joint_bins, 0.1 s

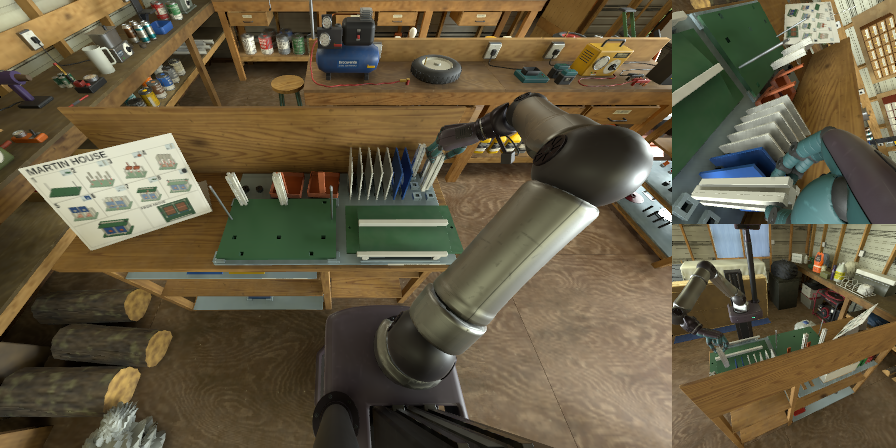R joints 43 40 19 68 33 78 -134, 598 -178 242, 39 4 -92, 0 100 4, 20, tips 15 28 124, 24 63 125, 7 64 125, -10 41 57, -22 41 52. Torso joints 710. Base. Head 0 56. Camera 13 152 724, 56 0 -83, 0 -100 0

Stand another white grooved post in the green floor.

126 121 131 141 132 122 130 13 128 128 128 128 128 128 128 128 128 128 128 128 128 128 128 128 128 128 128 128 128
